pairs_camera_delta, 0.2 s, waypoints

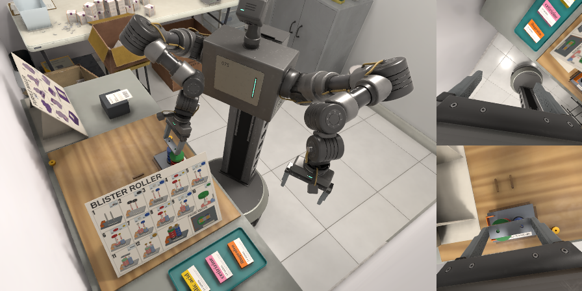R -188 -7 1222, -36 75 56, -56 -65 51, 89. L 261 142 937, -8 66 75, -86 -42 28, 110. Base. Camera 1090, 8 -66 -75

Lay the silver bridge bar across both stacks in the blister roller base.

R: position x=+5 y=+1 z=+5 rotation rx=+0.2 ry=+0.5 rz=+0.3 grip=-10 | L: position x=-1 y=+0 z=+0
